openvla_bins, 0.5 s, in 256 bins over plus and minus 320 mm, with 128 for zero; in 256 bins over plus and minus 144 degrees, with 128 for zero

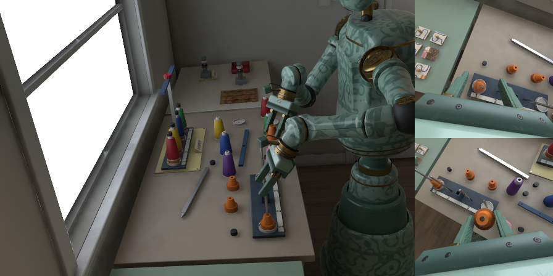R 232 -23 1648, -34 93 15, -56 -32 76, 45. L 161 140 1381, -48 79 37, -3 -44 90, 66. Base. Camera 936, -11 -89 -45

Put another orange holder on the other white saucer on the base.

111 138 122 128 128 128 87 128 128 128 128 128 128 153 128 128 128
